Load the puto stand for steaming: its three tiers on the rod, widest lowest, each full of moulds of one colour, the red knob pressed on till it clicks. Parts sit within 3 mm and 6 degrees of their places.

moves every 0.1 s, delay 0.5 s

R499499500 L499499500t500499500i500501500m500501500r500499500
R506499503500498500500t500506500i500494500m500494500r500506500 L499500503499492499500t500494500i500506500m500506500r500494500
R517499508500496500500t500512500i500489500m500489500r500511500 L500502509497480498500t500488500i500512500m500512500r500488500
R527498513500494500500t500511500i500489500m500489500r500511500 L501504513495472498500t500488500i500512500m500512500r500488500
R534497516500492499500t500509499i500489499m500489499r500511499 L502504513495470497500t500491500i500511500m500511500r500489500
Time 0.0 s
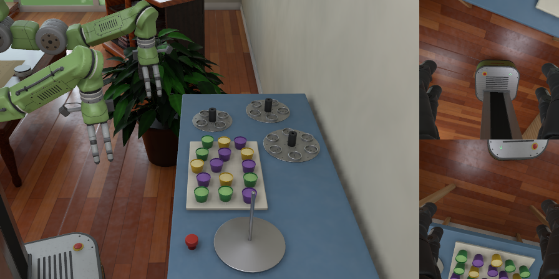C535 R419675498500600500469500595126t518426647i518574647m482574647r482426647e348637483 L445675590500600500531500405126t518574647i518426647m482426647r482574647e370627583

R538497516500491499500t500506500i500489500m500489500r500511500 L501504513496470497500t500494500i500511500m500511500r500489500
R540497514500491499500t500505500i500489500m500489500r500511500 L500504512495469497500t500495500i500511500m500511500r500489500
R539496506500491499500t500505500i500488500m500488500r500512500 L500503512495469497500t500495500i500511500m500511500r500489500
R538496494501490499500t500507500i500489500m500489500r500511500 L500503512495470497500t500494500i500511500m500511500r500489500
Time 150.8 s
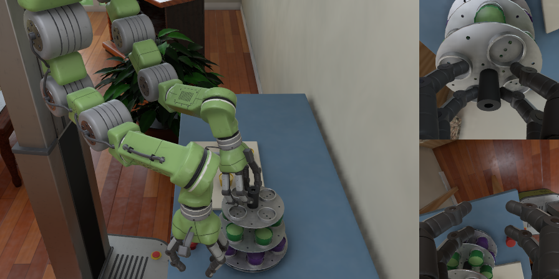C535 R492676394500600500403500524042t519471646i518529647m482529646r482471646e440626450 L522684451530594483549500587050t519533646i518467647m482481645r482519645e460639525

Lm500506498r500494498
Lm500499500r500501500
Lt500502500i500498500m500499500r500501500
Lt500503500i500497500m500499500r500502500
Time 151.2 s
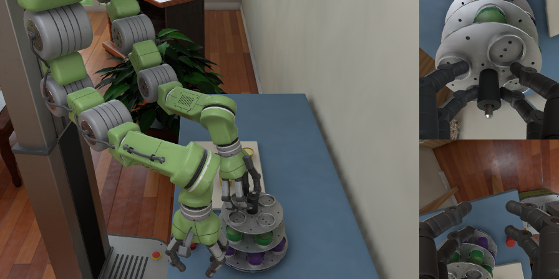C535 R492676394500600500403500524042t519471646i518529647m482529646r482471646e440626450 L522686452530594483549500587050t519533646i518467647m482481645r482519645e460639525

Lt500504500i500496500m500498500r500502500
Lt500504500m500498500r500503500
Lt500504500i500499500r500502500
Li500502500m500497500r500503500
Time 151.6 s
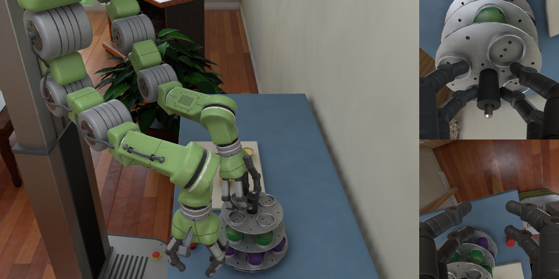C535 R492676394500600500403500524042t519471646i518529647m482529646r482471646e440626450 L522686452530594483549500587050t519533646i518467647m482480645r482520645e460639525

Lt500499500i500502500m500491501r500509501
Lt500497500m500490501r500510501
Lt500496500m500491501
hold
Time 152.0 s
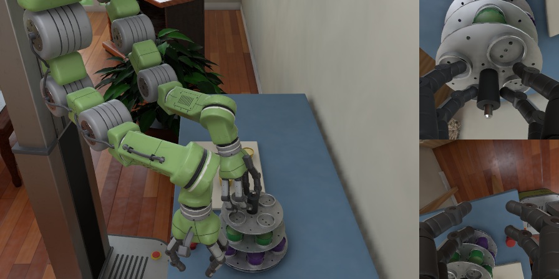C535 R492676394500600500403500524042t519471646i518529647m482529646r482471646e440626450 L522686452530594483549500587058t519538646i518463647m482477645r482523645e460639525

hold
L497498502r500501500
L490492506
L482485511500499500500
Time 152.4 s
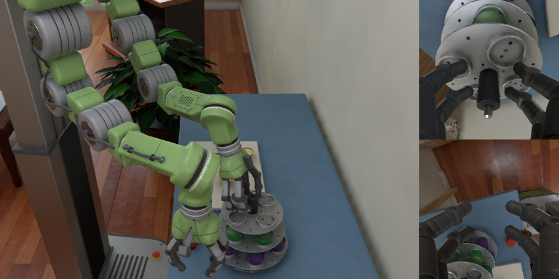C535 R492676394500600500403500524042t519471646i518529647m482529646r482471646e440626450 L522686452530594483549500587056t519537646i518465647m482469646r482531646e460639526

L476474517500496500500
L475466523500493500500
L483475536500491500500
L493489549501490500500
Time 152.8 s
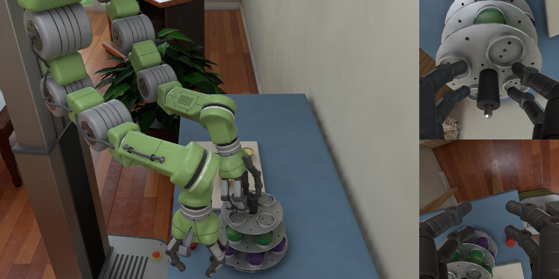C535 R492676394500600500403500524042t519471646i518529647m482529646r482471646e440626450 L521685452530594483549500587054t519535646i518465647m482466646r482534646e459641526

L500499556501490501500
R500499503 L503503557501490501500
R501498512 L504504558501489500500
R503497524 L503503557501489500500
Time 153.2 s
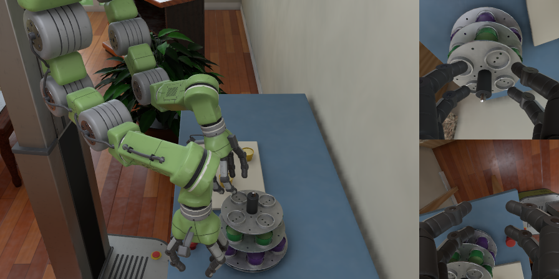C535 R492676394500600500403500524042t519471646i518529647m482529646r482471646e440626450 L512674463532594485541501591054t519535646i518465647m482466646r482534646e454646532

R505497537 L502503557501490500500
R506497546 L503504557501490500500
R507497551e492508522 L503504558501490500500
R508496552501499500500e493509521 L503504558501489500500
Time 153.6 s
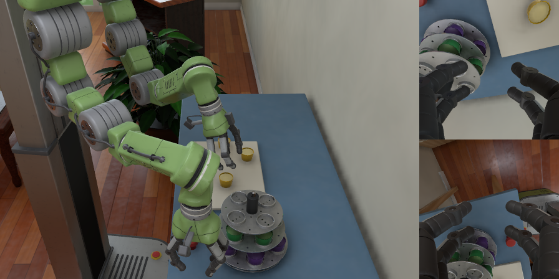C535 R492676396500600500403500524042t519471646i518529647m482529646r482471646e439627451 L513674487533594490527501596054t519535646i518465647m482466646r482534646e450653546

R509497552 L504504557501489500500
R509497551 L504504557501490500500
R508498551 L503504557501490500500
R507501552 L503504557501490500500
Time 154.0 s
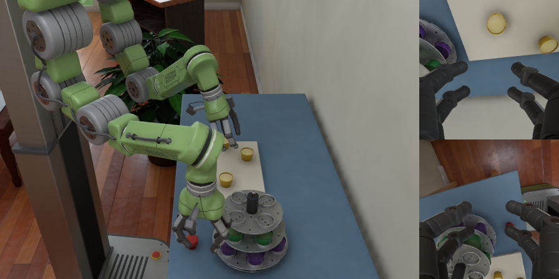C535 R495675415500600499403501524042t519471646i518529647m482529646r482471646e435629461 L514676511534594495513501599054t519535646i518465647m482466646r482534646e444658559

R508505551501499500500 L503503557501490500500
R508509550 L503503556501490500500
R508514549 L503504557501489500500
R507518547e499508509 L503504556501489500500
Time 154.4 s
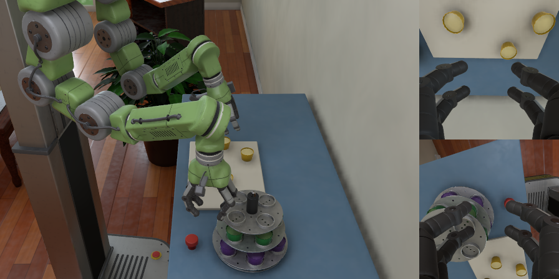C535 R499674434500600500403500523042t519471646i518529647m482529646r482471646e433631467 L516677533535594499500501600054t519535646i518465647m482466646r482534646e440660566

R507522546e500511508 L503504556501490500500e497500503
R507525545e501508504 L503503557501490500500e500502504
R507525543500499500500e504516507 L503503556501490500500e502501502
R506526543 L503503556501490500500
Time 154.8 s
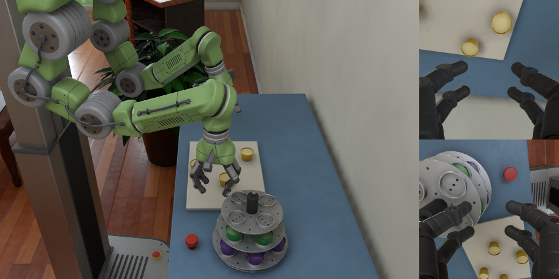C535 R503677456500600500403500522042t519471646i518529647m482529646r482471646e430634473 L517679557534594504485501599054t519535646i518465647m482466646r482534646e434661573

R507526543 L503503556501490500500
R507526543501500499500 L504503556501489500500
R507524543 L503503555501490500500
R507521542 L503503553501491499500
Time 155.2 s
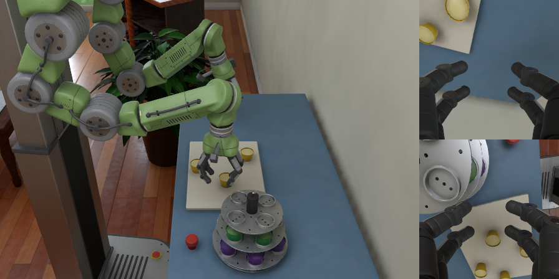C535 R506688479499600500402499522042t519471646i518529647m482529646r482471646e431640478 L519681585533594510469501595054t519535646i518465647m482466646r482534646e433662576

R505515534 L502502543501492499500
R503508523501499499500 L501501529501494500500
R501503511 L500500514
L499498503
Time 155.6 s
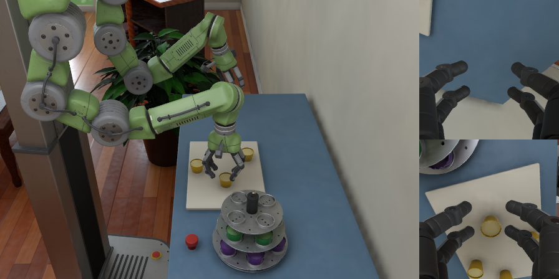C535 R509699496499600499402500522042t519471646i518529647m482529646r482471646e434645481 L520682607531594514456501590054t519535646i518465647m482466646r482534646e436662578

L498498499
hold
hold
hold
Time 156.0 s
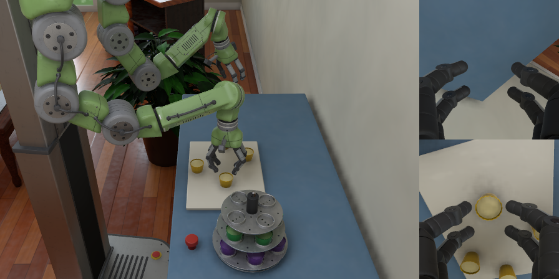C535 R512704509500600499402500521042t519471646i518529647m482529646r482471646e438648485 L522684624529594518448500585054t519535646i518465647m482466646r482534646e442661583

L500500498
hold
L499499498
hold
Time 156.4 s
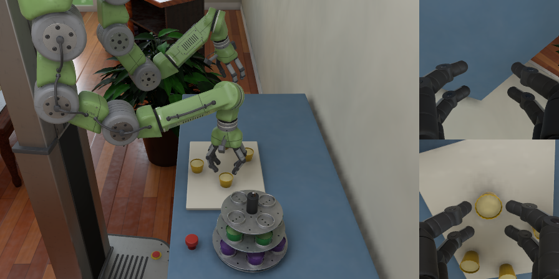C535 R511704509500600500402500521042t519471646i518529647m482529646r482471646e438648485 L521683624529594518447500585054t519535646i518465647m482466646r482534646e442661583

hold
hold
R499507500
R499515499
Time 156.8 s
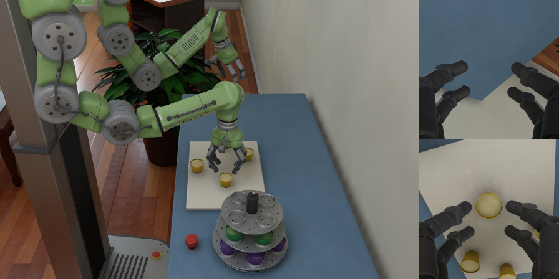C535 R512704509500600500402500521042t519471646i518529647m482529646r482471646e438648485 L522684623529594518447500585054t519535646i518465647m482466646r482534646e442661583

R499519499
R500519499
R499517499
R498514499
R499508499
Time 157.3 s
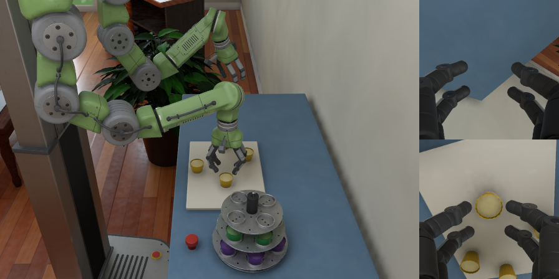C535 R512707509500600500402500521042t519471646i518529647m482529646r482471646e438649485 L522683623529594518447500585054t519535646i518465647m482466646r482534646e442661583

hold
hold
hold
Rt499504500i500495500m500496500r500504500
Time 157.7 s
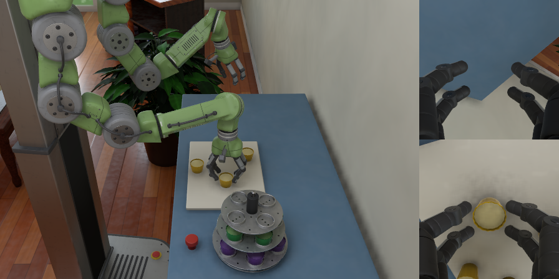C535 R512715509500600500402500521042t519471646i518529647m482529646r482471646e438651485 L522683623529594518447500585054t519535646i518465647m482466646r482534646e442661583

hold
Rt500504500i500495500m500496500r500504500
Rt500504500i500495500m500496500r500504500
Rt500504500i500495499m500496500r500504500
Rt500504500i500494499m500496500r500504500
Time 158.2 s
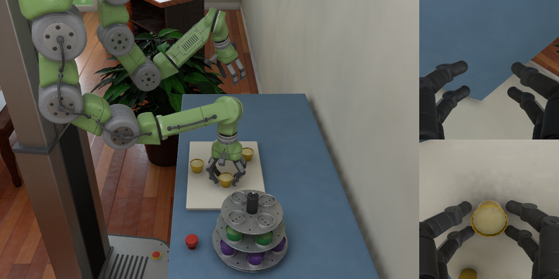C535 R512716509500600500402500521040t519472646i518528647m482528646r482472646e438651485 L522683623529594518447500585054t519535646i518465647m482466646r482534646e442661583

Rt500499500i500499500m500496500r500499500
Rt500502499i500496499m500497499r500503499
Rt500506498i500491497m500493497r500509497
Rt500509497i500488496m500490496r500513496
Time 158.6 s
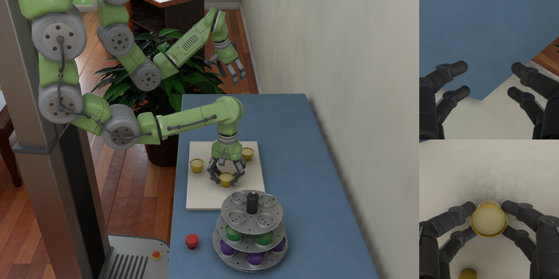C535 R512716509500600500402500521029t518477646i518522647m482523646r482477646e438651485 L522683623529594518447500585054t519535646i518465647m482466646r482534646e442661583

R499494500t500506498i500491497m500493498r500510497
R499483500r500508498
R501471496500498500500t500505499
R506462490500495500500
R515461482500494500500m500492498r500509498
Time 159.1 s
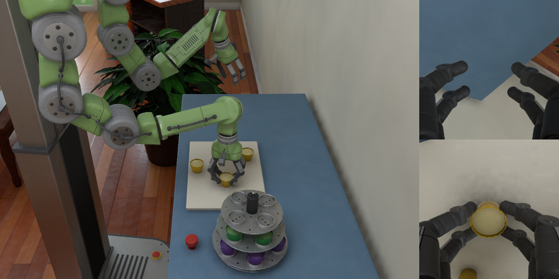C535 R512716509500600500402500521026t518478646i518521646m482521646r482478646e438651485 L522683623529594518447500585054t519535646i518465647m482466646r482534646e442661583

R524468471500493500500t500506498i500490497m500491497r500510497
R530474464500493501500t500507497i500488496m500490497r500512496
R532477463500493501500t500508497m500489497
R532476463499493500500t500506498i500490497m500491498r500510497
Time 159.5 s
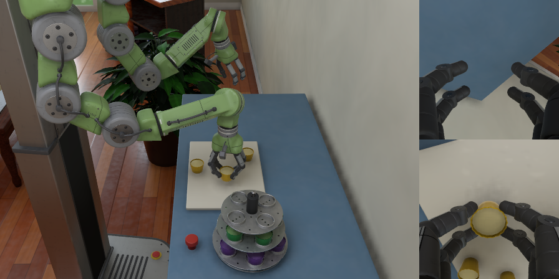C535 R513705507501600500402500517026t519479646i518521646m482521646r482478646e439648485 L522683623529594518447500585054t519535646i518465647m482466646r482534646e442661583

R530476463499494499500t499507498i500488496m500490497r500511497
R530476463500494499500m500489497r500512497
R530476463500493499500
R529478461499493499500
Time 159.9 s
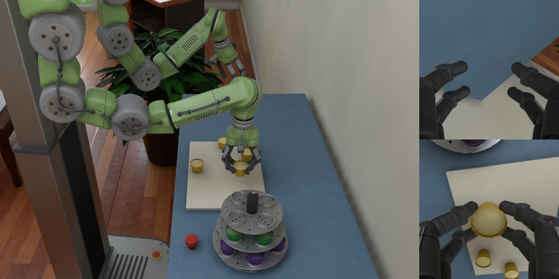C535 R524694495500600501400500508025t519479646i518520646m482521646r482479646e447643483 L522683623529594518447500585054t519535646i518465647m482466646r482534646e442661583

R527482458499493499500
R523487454500493500500
R518492451500494500500
R508495450499494499500
